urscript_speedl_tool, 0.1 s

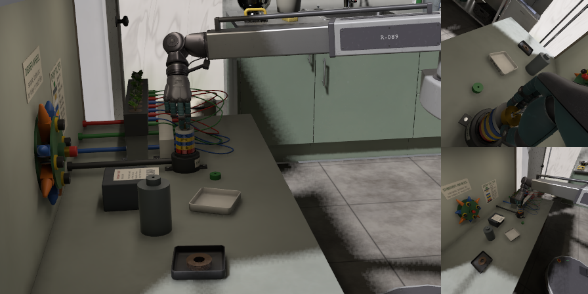R -113 547 1754, 0 100 0, 6 0 -100, 29, tips 15 23 122, 24 67 123, 6 68 122, -8 31 77, -18 31 68. Camera 1486, -1 33 94, 100 2 0

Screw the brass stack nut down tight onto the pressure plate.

speedl(in_tool([0.000, 0.001, 0.000, 0.01, 0.00, 0.89]), a=5)
rq_move(218)
set_thumb([0.000, 0.000, 0.000])
set_index([-0.002, -0.009, -0.002])
set_middle([0.000, 0.000, 0.000])
set_ring([0.001, -0.007, -0.020])
set_little([0.003, -0.004, -0.013])
